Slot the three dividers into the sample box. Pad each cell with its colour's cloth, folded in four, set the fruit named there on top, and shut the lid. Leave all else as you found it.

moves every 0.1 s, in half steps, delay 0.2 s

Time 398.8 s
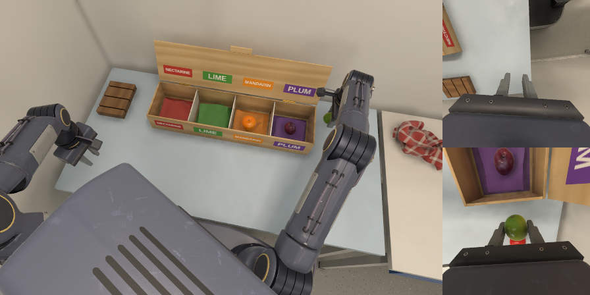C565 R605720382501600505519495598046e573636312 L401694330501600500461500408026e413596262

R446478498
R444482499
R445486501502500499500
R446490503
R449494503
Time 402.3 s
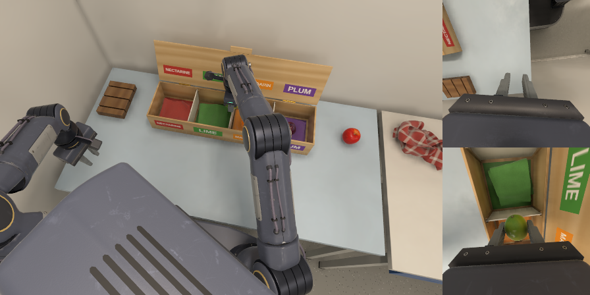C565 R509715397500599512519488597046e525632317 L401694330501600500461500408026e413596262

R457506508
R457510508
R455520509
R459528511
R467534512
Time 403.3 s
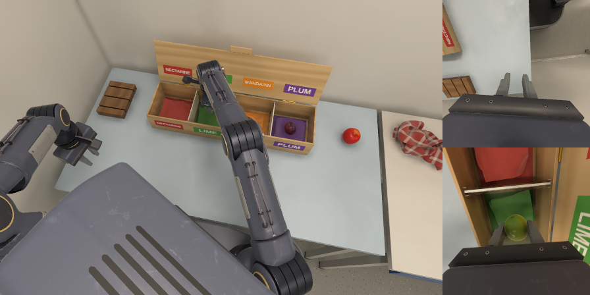C565 R491728402499599513520488597046e515649323 L401694330501600500461500408026e413596262

R499534503
R503530501
R502528499
R501526497
R501522497
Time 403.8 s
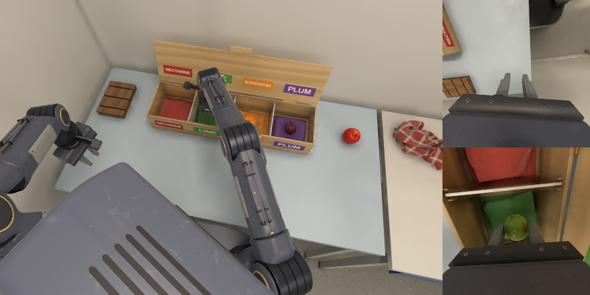C565 R491738403499599513519488597046e514655325 L401694330501600500461500408026e413596262

R502520496
R503516498
R503514498
hold
R501500497
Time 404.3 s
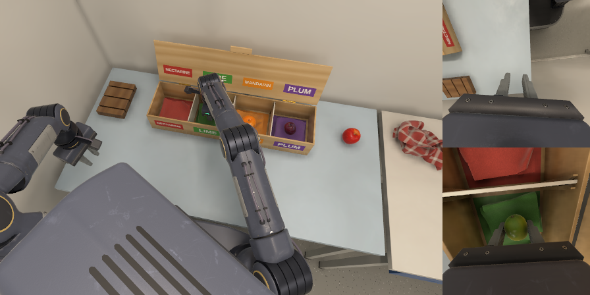C565 R491744403499599513520488597046e514658325 L401694330501600500461500408026e413596262

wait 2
R501500497
hold
R501502497
hold
R503502498
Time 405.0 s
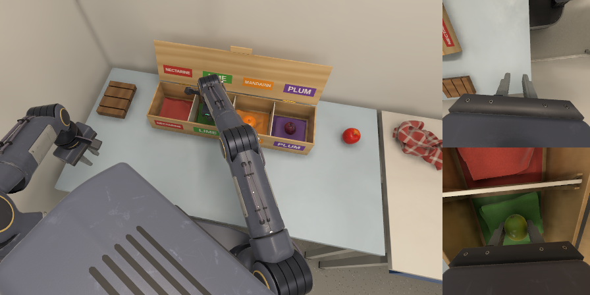C565 R491744403499599513519488597046e514659325 L401694330501600500461500408026e413596262

R503502498
hold
R501502497
R501502497
R501502497
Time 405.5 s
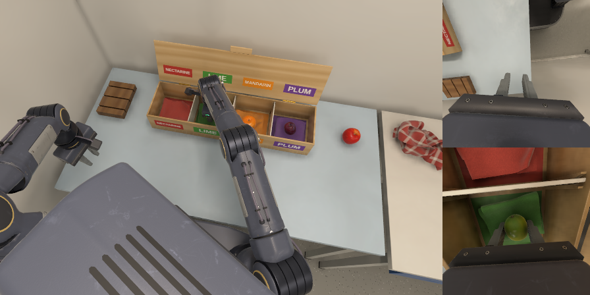C565 R491745403499599513520488597046e514659326 L401694330501600500461500408026e413596262

hold
R501502497
R502502499
R503502498
R502502496
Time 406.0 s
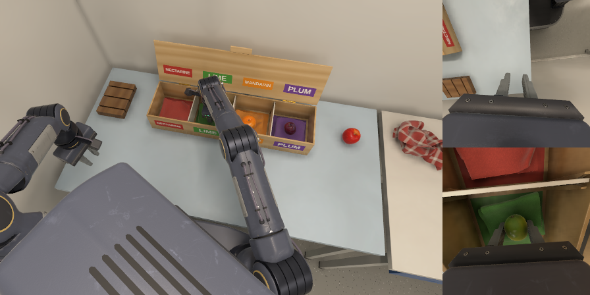C565 R491746403499599513519488597046e514660326 L401694330501600500461500408026e413596262

R501498497
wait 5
R503498498500500500520
hold
hold
R501498497
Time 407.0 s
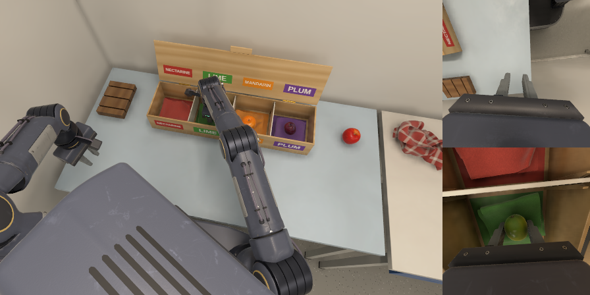C565 R491747403499599513520488597046e514660326 L401694330501600500461500408026e413596262

hold
hold
hold
hold
R501496497
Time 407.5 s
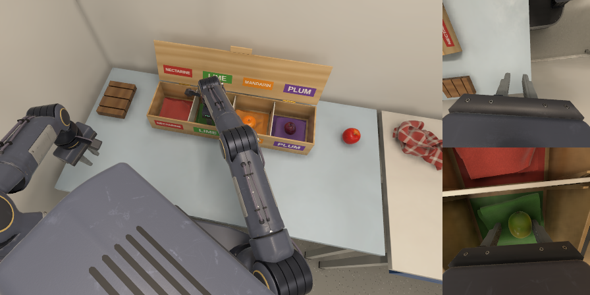C565 R491747403499599513519488597066e514660326 L401694330501600500461500408026e413596262

R502482496
R503464493
R503450493
R502446492
R503442491
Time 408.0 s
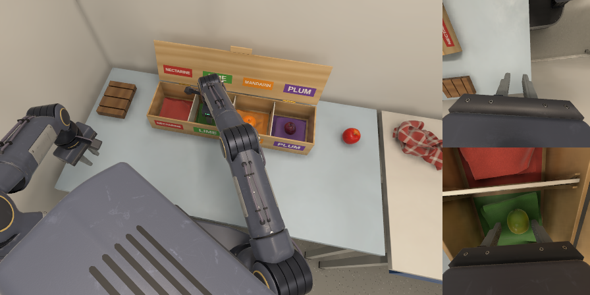C565 R491741403499599513519488597066e514655325 L401694330501600500461500408026e413596262

R503442491
R503442491
R503442491
R502450492
R502458492
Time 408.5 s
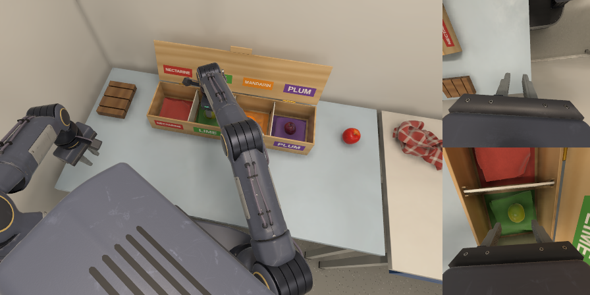C565 R491725401499599513520488597066e515645321 L401694330501600500461500408026e413596262

R501474494
R502488496
hold
hold
hold
R510496493500496500526
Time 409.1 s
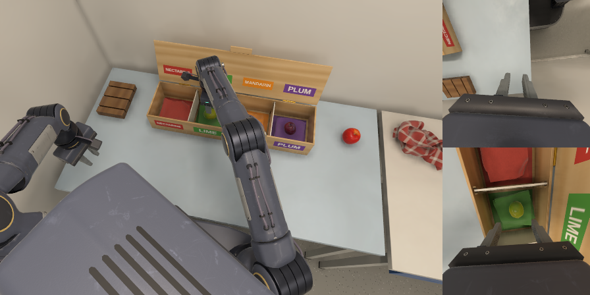C565 R491720400499599513520488597066e515642320 L401694330501600500461500408026e413596262

R519492489499494498500
R527488489499494498500
R532488486501492497500
R538486484501490497500
R539484483499490498500
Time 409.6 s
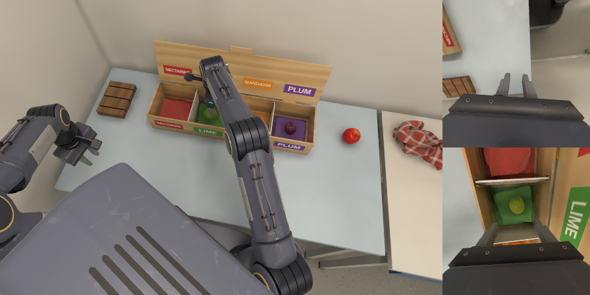C565 R495718399499599512515488598087e517639319 L401694330501600500461500408026e413596262

R545484481498488497500
R551484480498486497500
R560486481498486497500
R564488481498484497500
R565492482499480496500
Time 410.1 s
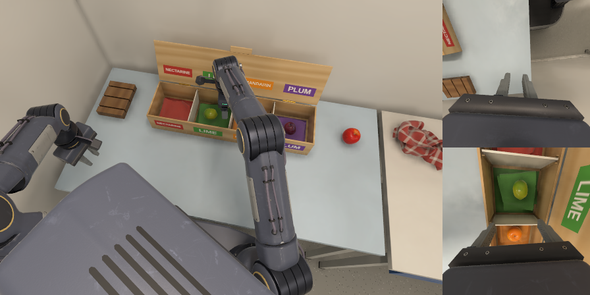C565 R509714394501599511503489599092e525630316 L401694330501600500461500408026e413596262

R566494484499478496500
R568494486499478496500
R569494485499476498500
R569496485499476498500
R569498485501476497500
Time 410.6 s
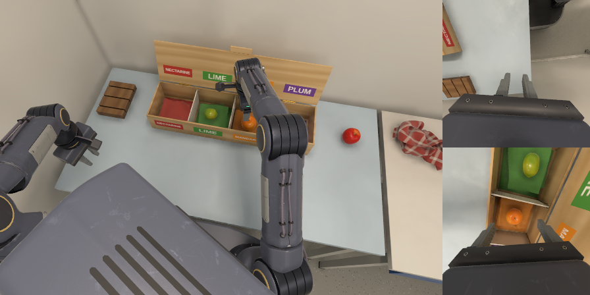C565 R524713391502599511484490598092e534625313 L401694330501600500461500408026e413596262

R569496485501476497500
R569496485499476498500
R569498485498478497500
R569498485499478496500
R569498485501476497500
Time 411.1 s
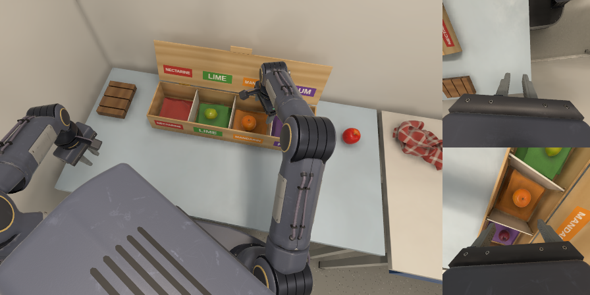C565 R544713387502599510461491592092e547621310 L401694330501600500461500408026e413596262

R568496486499476498500
R569498485499476498500
R569498485501478497500
R569498485501478497500
R568498486501478497500
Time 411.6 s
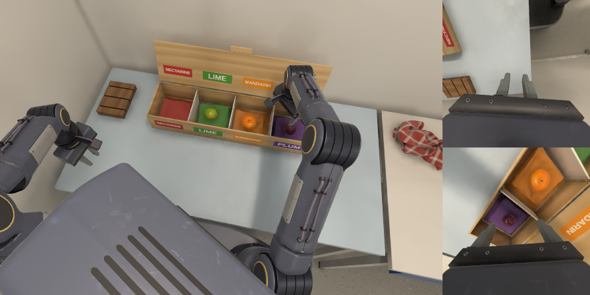C565 R563712383502599510442493581092e558620306 L401694330501600500461500408026e413596262

R568500486501478497500
R568500486499478498500
R567500488499478498500
R570502489499480496500
R568502490501480497500
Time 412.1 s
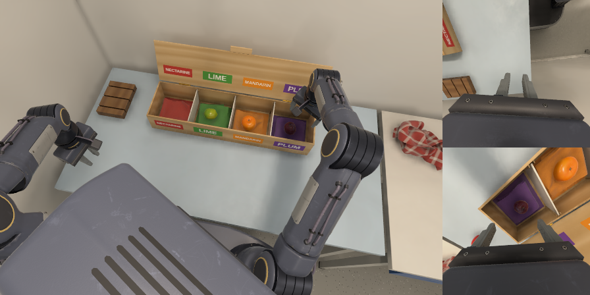C565 R581713380502599510426494567092e568622303 L401694330501600500461500408026e413596262

R571502491501478497500
R570504489499478498500
R568506490499478498500
R567506491501480497500
R567506491499480496500
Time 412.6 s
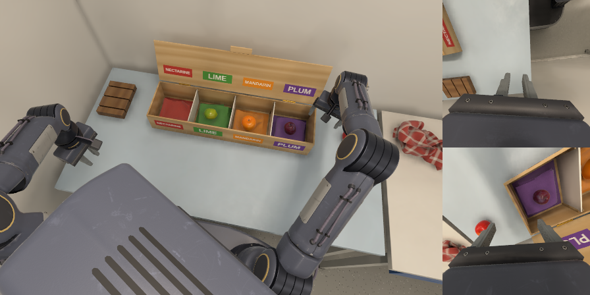C565 R600714378501599510414496550092e577627302 L401694330501600500461500408026e413596262

R568506493499478496500
R564506495501478497500
R566510494501480497500
R568514493501484497500
R568520493499486498500
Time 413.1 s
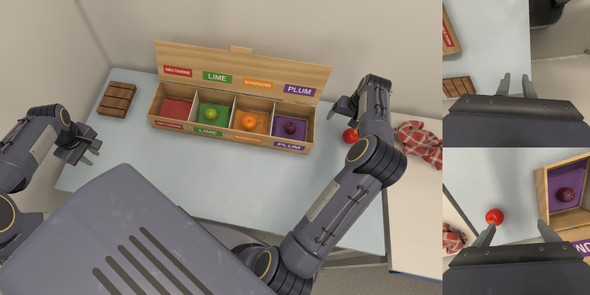C565 R618716377502599510405499533092e585634302 L401694330501600500461500408026e413596262

R567526496500486500500
R554530497502486499500
R540532499501488497500
R524532500
R514534500500498500500
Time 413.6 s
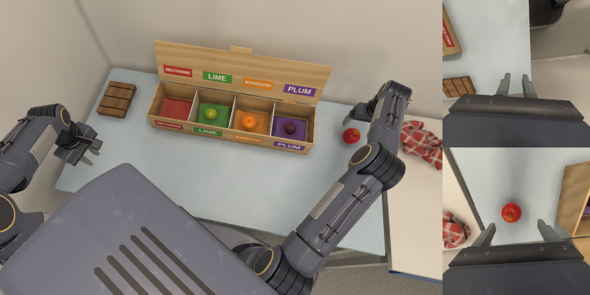C565 R633724376502599510402500520092e592648305 L401693330501600500461500408026e413596262

R508534502
R506532501
R502528499
R502524499
R499514498
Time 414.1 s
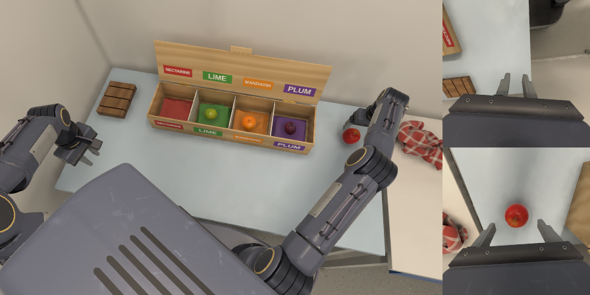C565 R636733377501599510402499519092e593655307 L401693330501600500461500408026e413596262

hold
R499496498
hold
R499502498
R497514499
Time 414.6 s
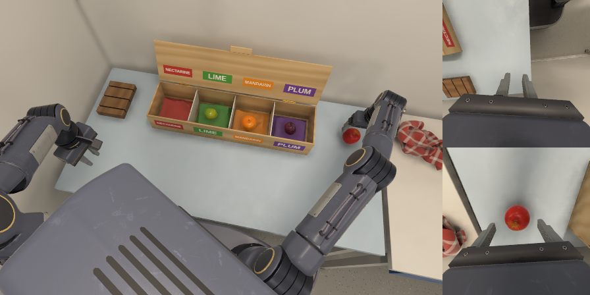C565 R636735377502599510402500519092e593656307 L401693330501600500461500408026e413596262

R498526501
R498536501501500497500
R498540501
R496540501
R498532501
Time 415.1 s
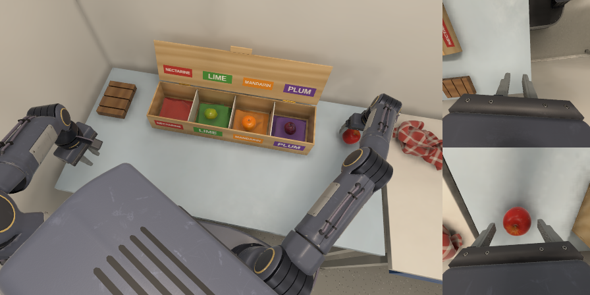C565 R636742377503599510402501519092e593660308 L401693330501600500461500408026e413596262

R497520499
R499506498
hold
hold
R499498498500498500497
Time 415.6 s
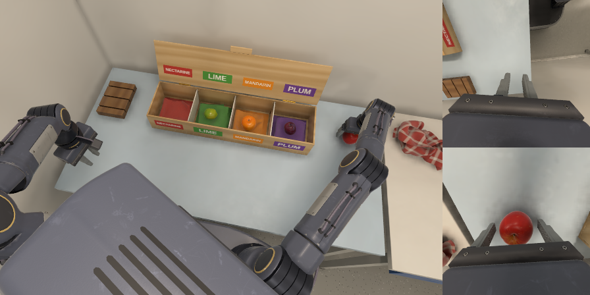C565 R635747378503599510402501519092e594664309 L401693330501600500461500408026e413596262

R499496498500498500497
R499498498500500500500
R499498498500500500497
R499498498500500500497
hold
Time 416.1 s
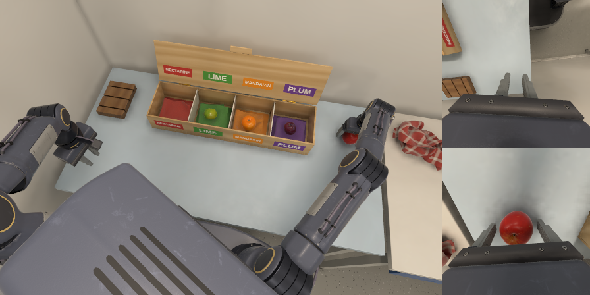C565 R635747378502599510402501518089e593664309 L401693330501600500461500408026e413596262

R499498498500500500497
hold
R499498498500500500497
hold
R499498498500500500497
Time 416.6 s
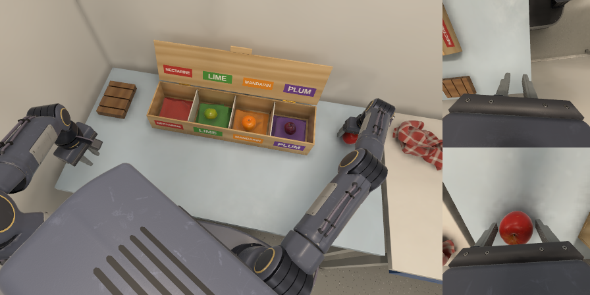C565 R635747378502599510402501518080e593664309 L401693330501600500461500408026e413596262

hold
R499498496500500500497
hold
R499498498500500500497
hold
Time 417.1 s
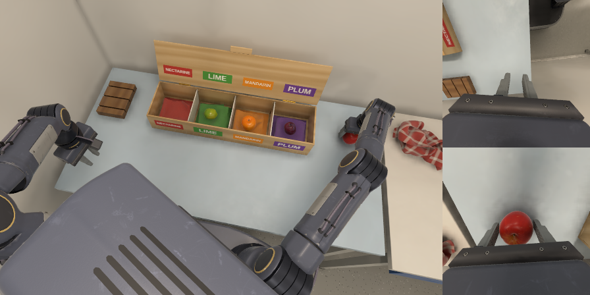C565 R635747378502599510402500518074e594664309 L401693330501600500461500408026e413596262

R499498498500500500497
hold
R499498498502500499497
R499498498
R499498498500500500497
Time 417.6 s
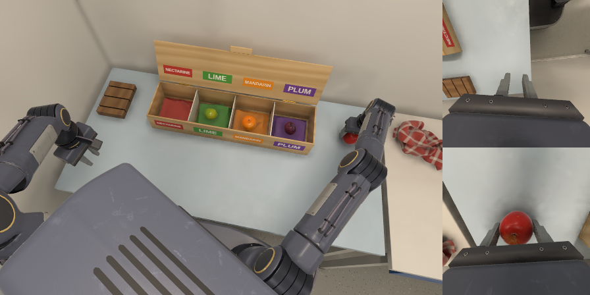C565 R635747378502599510402500518065e593664309 L401693330501600500461500408026e413596262

hold
R499498498500500500497
R499498498500500500497
R499498498500500500497
R499498498500500500497
R499498498500500500497
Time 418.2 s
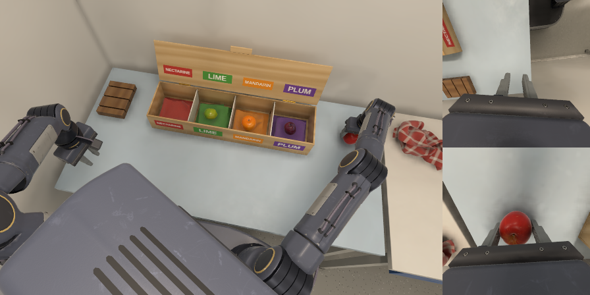C565 R635747378502599510402501518062e593664309 L401693330501600500461500408026e413596262

R499498498500500500497
R499496498500500500497
R498490497502500499497
R498482497502500499497 L501500497
R501476497500500500497
R499476498500500500497 L502498499
R498470497501500502497 L503498498
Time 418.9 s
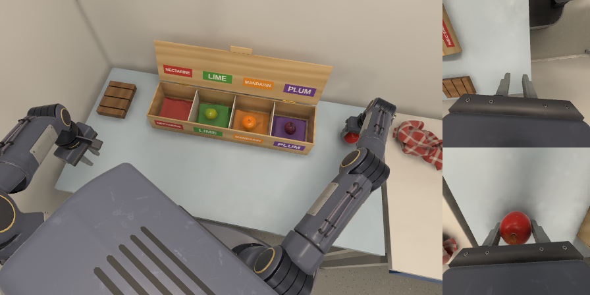C565 R635745378503599510402501518061e593662309 L401694329501600500461500408026e413596262

R497466495501502502497 L503500498
R498464494500502500497 L503500498
R499462496500500500497 L503500498
R497458495500500500497 L503498498
R496454493500500500497 L503498498
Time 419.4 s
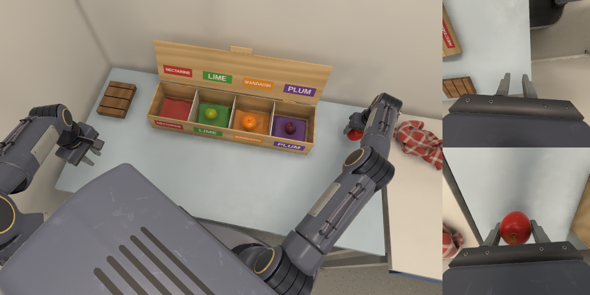C565 R635737377502599510402500519061e593656307 L402694330501600500461500408026e413596262

R492450491500500500497 L505500497
R487446492500500500497 L505500497
R483446492500500500497 L505498497
R478450493500500500497 L505498497
R474460494500500500497 L506500498
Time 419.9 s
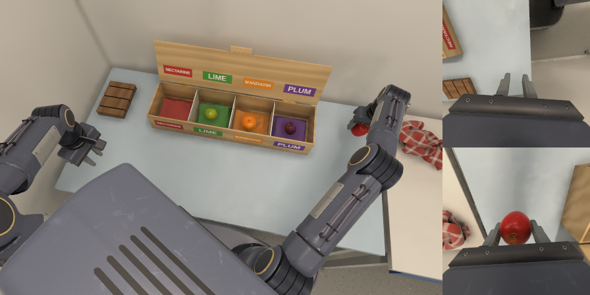C565 R633724376502599511402500519061e592646304 L404693329501600500461500408026e413596261

R471468496500500500497 L504500499
R460474498500500500497e490470490 L506500498
R451476499500500500497 L505500497
R445478501500500500497 L505498497
R439480503500500500497 L506498498
